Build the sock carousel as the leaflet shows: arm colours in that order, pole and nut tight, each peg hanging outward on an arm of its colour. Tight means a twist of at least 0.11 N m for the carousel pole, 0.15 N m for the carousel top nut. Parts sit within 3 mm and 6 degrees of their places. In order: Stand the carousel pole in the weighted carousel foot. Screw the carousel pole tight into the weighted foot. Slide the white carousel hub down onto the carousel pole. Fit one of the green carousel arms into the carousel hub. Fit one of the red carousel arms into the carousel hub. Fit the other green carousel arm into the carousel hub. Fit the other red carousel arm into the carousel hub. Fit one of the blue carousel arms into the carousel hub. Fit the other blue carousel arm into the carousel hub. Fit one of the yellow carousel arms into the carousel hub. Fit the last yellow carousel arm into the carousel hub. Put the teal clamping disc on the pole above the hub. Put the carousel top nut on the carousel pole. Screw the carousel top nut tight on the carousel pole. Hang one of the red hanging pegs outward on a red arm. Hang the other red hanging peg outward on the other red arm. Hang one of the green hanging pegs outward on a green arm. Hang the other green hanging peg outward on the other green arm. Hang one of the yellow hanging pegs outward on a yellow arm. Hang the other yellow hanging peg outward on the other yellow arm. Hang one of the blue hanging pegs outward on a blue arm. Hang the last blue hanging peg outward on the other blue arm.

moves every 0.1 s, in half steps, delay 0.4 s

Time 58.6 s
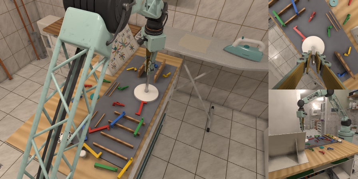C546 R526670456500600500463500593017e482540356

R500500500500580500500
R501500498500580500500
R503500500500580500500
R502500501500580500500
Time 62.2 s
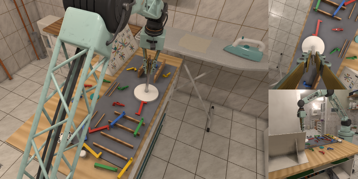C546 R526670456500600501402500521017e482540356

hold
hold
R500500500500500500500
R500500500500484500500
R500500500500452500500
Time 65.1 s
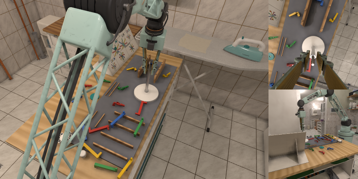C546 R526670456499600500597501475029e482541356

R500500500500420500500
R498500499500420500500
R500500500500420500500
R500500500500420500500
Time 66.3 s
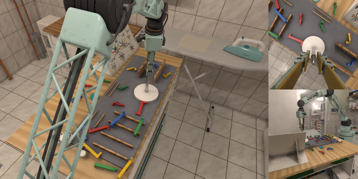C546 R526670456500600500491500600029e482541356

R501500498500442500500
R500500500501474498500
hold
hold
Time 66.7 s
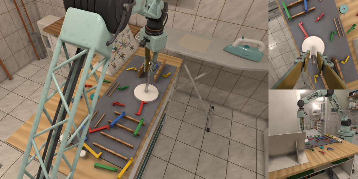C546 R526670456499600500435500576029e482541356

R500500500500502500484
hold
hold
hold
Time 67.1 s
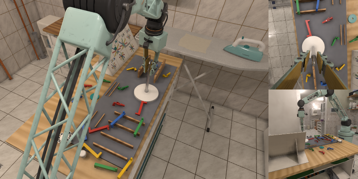C546 R526670456500600501422500562029e482540356

hold
hold
R503500500500500500493
R503500500500520500504
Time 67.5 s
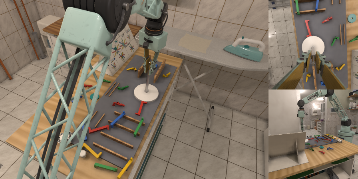C546 R526670456500600500422500563018e482540356

R500500500500554500500
R500500500500576500500
R500500500500580500500
R501500498499580502500
R501500498499580502500
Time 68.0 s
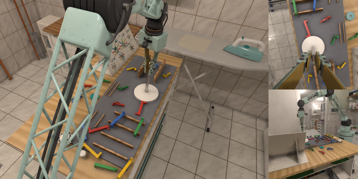C546 R526670456500600500430500571017e482540356

R501500498500580500500
R500500500498580499500
R500500500498580499500
R501500498500580500500
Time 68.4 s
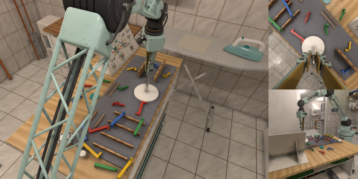C546 R526670456500600500484500599017e482540356

R501500498500578500500
R501500498500580500500
R500500500500580500500
R500500500500580500500
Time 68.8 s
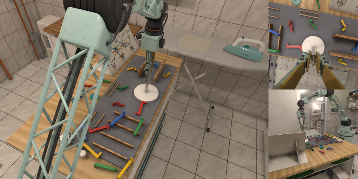C546 R526670456500600500544500590017e482540356

R500500500499580502500
R501500498499580502500
R501500498500580500500
R501500498500580500500
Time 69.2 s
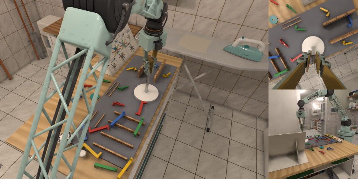C546 R526670456500600501584500554017e482540356

R500500500500580500500
R500500500499580502500
R500500500499578502500
R501500498500580500500
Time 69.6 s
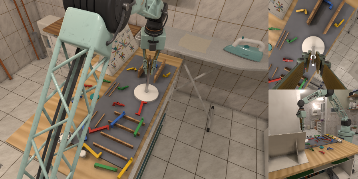C546 R526670456500600500599500488017e482540356

R501500498500580500500
R501500498500580500500
R500500500500580500500
R500500500500580500500
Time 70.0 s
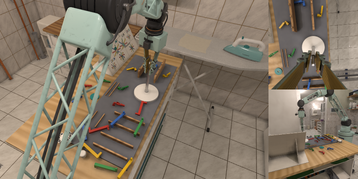C546 R526670456500600500575500434017e482541356

R500500500500580500500
R501500498500578500500
R501500498500578500500
R500500500499580502500
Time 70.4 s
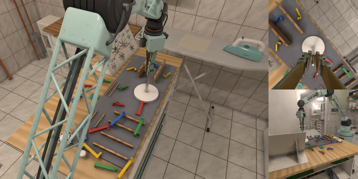C546 R526670456500600500530500405017e482540356

R500500500500580500500
R501500498500580500500
R501500498500580500500
R500500500500580500500
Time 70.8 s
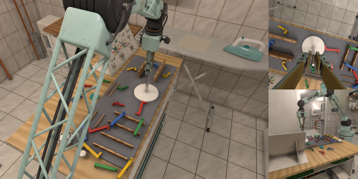C546 R526670456500600500462500407017e482540356

R500500500500580500500
R500500500500580500500
R501500498500578500500
R501500498500576500500
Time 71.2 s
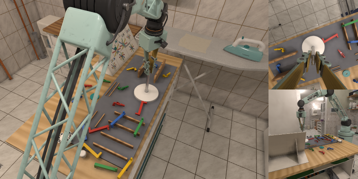C546 R526670456500600500416500446017e482540356

R500500500499552502500
R500500500499520502500
R500500500500504500500
hold
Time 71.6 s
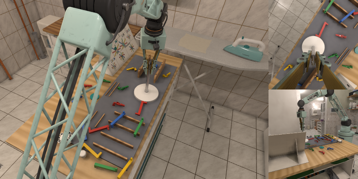C546 R526670456500600501400500504017e482540356

hold
R501500498500500500515
R501500498500500500511
hold
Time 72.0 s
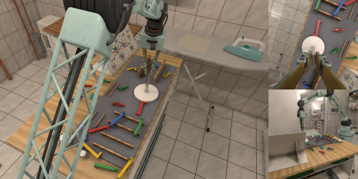C546 R526670456500600500402500521017e482541356

hold
R499500502500498500500
R499500502500472500500
R500500500500440500500
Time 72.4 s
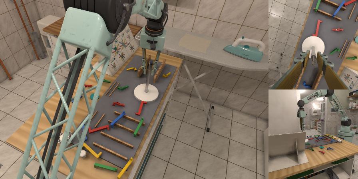C546 R526670455500600500402500521033e482540356

R500500500500422500500
R500500500500420500500
R500500500500420500500
R500500500500420500500
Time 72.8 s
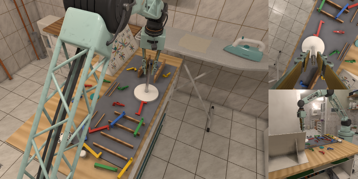C546 R526670456500600500400500506029e482540356

R500500500500420500500
R500500500500420500500
R500500500500420500500
R500500500500420500500
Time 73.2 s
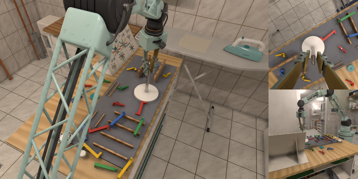C546 R526670456500600500415500447029e482541356

R500500500500422500500
R500500500500420500500
R500500500500420500500
R500500500500420500500
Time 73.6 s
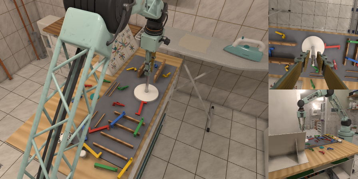C546 R526670456500600500462500408029e482541356

R500500500500420500500
R500500500500420500500
R500500500500422500500
R500500500500422500500
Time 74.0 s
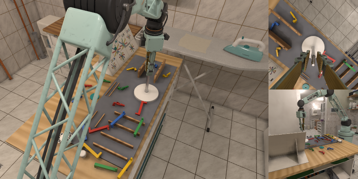C546 R526670456500600500522500402029e482541356

R500500500500420500500
R500500500500420500500
R500500500500422500500
R500500500500420500500
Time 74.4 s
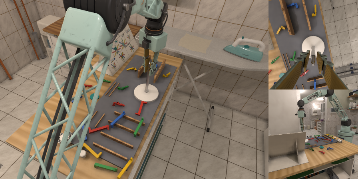C546 R526670456500600500574500433029e482541356

R500500500500420500500
R500500500500420500500
R500500500500422500500
R500500500500420500500
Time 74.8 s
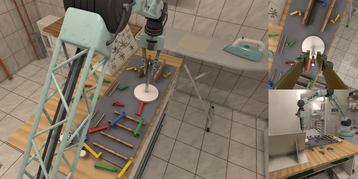C546 R526670456500600500599500487029e482541356

R500500500500420500500
R500500500502420501500
R500500500502420501500
R501500498500422500500
